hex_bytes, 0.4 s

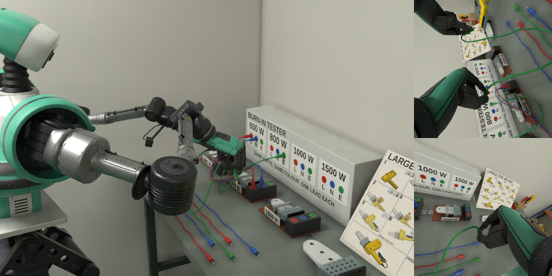R 70 531 1199, 16 98 13, 98 -14 -13, 2, tips 13 34 125, 16 57 126, 7 44 68, -10 42 60, -22 40 54. L 3 542 1412, 56 65 51, -68 1 74, 1, tips 13 -36 125, 16 -59 126, 7 -44 67, -10 -41 60, -21 -41 54. Base. Camera 1559, -1 34 94, 100 2 0

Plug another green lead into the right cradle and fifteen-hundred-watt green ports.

800800800800800800FFF800800800800800800800800800800800800800800800800804801800800800FFF8008008008008008008008008008008008008008008008727C07E3
